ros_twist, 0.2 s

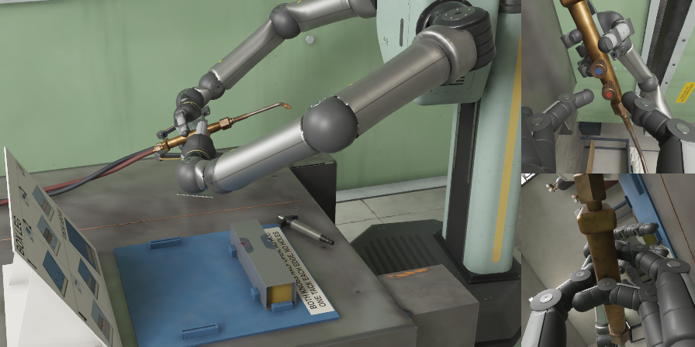R 599 -117 595, 10 100 -2, -42 2 -91, 0, tips 0 -16 147, 23 12 146, 0 -20 106, -23 17 148. L 570 -49 615, -16 -98 -7, -10 -6 99, 28, tips 0 23 144, 23 -92 138, 0 -23 146, -23 -89 139. Base. Camera 697 1677 1330, -14 -90 -42, -99 16 -1

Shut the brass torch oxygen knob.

right_twist: {linear: {x: 0.000, y: 0.000, z: 0.000}, angular: {x: 0.00, y: 0.00, z: 0.00}}
right_gripper: {position: 0.000}
right_thumb: {thumb_x: 0.000, thumb_y: 0.000, thumb_z: 0.000}
right_index: {index_x: 0.000, index_y: 0.000, index_z: 0.000}
right_middle: {middle_x: 0.000, middle_y: 0.000, middle_z: 0.000}
right_ring: {ring_x: 0.000, ring_y: 0.000, ring_z: 0.000}
left_twist: {linear: {x: 0.040, y: -0.001, z: -0.017}, angular: {x: 0.30, y: 1.68, z: 0.12}}
left_gripper: {position: 0.031}
left_thumb: {thumb_x: 0.000, thumb_y: 0.000, thumb_z: 0.000}
left_index: {index_x: 0.000, index_y: -0.026, index_z: -0.019}
left_middle: {middle_x: 0.000, middle_y: -0.005, middle_z: 0.006}
left_ring: {ring_x: 0.000, ring_y: -0.035, ring_z: -0.024}
cmd_vel: {linear: {x: 0.000, y: 0.000}, angular: {z: 0.00}}
